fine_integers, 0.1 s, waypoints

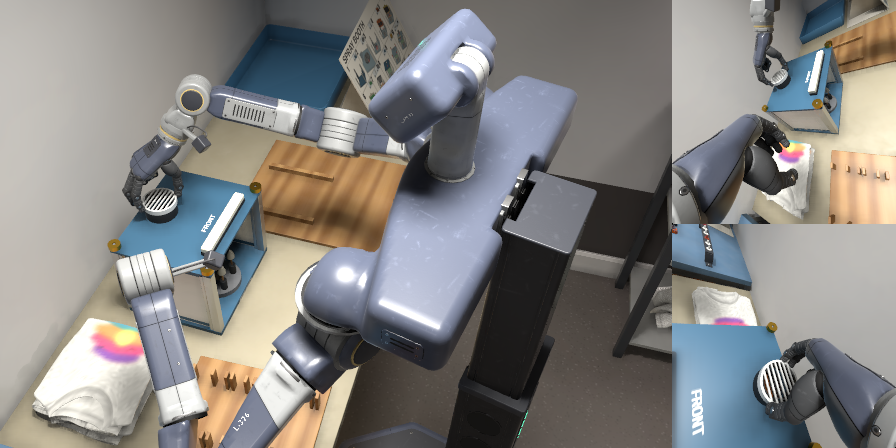R 644 -29 1037, -1 1 -100, 54 84 0, 63, tips 16 8 124, 24 87 125, 6 86 125, -10 43 56, -22 42 50. L 432 209 1084, 0 0 -100, -78 63 0, 34, tips 15 -22 124, 21 -71 125, 4 -71 125, -12 -72 121, -27 -73 109. Base. Camera -188 720 2055, 34 -61 -72, -87 -48 0
64351,-2863,103657,-8877,-29986,-108,6301,1570,849,12441,2376,8670,12540,646,8629,12510,-1016,4342,5572,-2186,4221,5044,43216,20894,108408,-13506,28320,-42,3387,1462,-2222,12432,2105,-7122,12514,383,-7095,12545,-1240,-7170,12137,-2729,-7333,10907,0,0,0

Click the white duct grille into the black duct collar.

64294,-2971,102416,-8956,-29957,35,4884,1839,4126,11843,2255,6931,12380,637,7061,12261,-1047,4283,5599,-2144,4222,5041,43352,20851,108351,-13509,28326,-17,3347,1487,-2299,12436,2085,-7075,12518,433,-7082,12591,-1236,-7080,12130,-2724,-7350,10907,-2,2,2
